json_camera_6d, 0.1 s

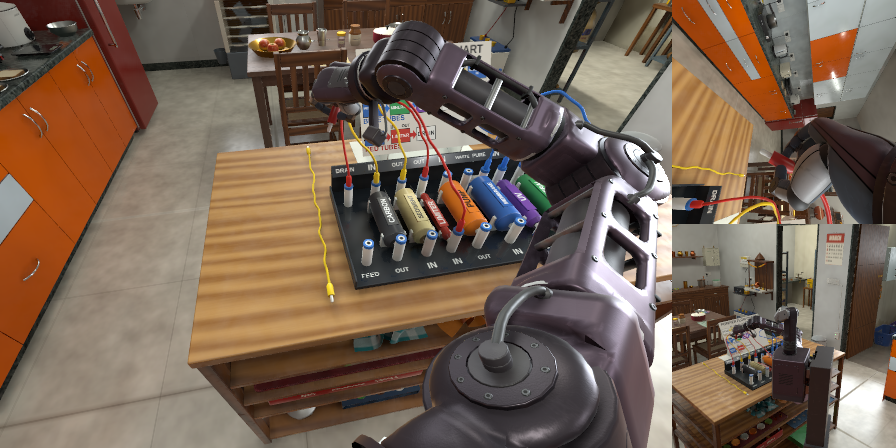R -2 -188 533, 5 12 99, -92 -39 9, 2, tips 15 28 90, 16 49 91, 5 38 53, -9 35 47, -18 35 42. Base. Head -41 46. Camera 610, 0 -70 -72
{"arm": {"position": [-0.002, -0.188, 0.533], "rotation": [-0.393, 0.915, -0.087, -0.918, -0.386, 0.092], "gripper": 0.002, "thumb": [0.015, 0.028, 0.090], "index": [0.016, 0.049, 0.091], "middle": [0.005, 0.038, 0.053], "ring": [-0.009, 0.035, 0.047], "little": [-0.018, 0.035, 0.042]}, "base": [0.000, 0.000, 0.000], "head": [-0.712, 0.798]}

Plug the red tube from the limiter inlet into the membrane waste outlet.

{"arm": {"position": [0.004, -0.190, 0.526], "rotation": [-0.384, 0.920, -0.075, -0.922, -0.377, 0.091], "gripper": 0.000, "thumb": [0.017, 0.045, 0.079], "index": [0.019, 0.030, 0.079], "middle": [0.005, 0.037, 0.053], "ring": [-0.009, 0.036, 0.047], "little": [-0.018, 0.035, 0.042]}, "base": [0.000, 0.000, 0.000], "head": [-0.711, 0.798]}
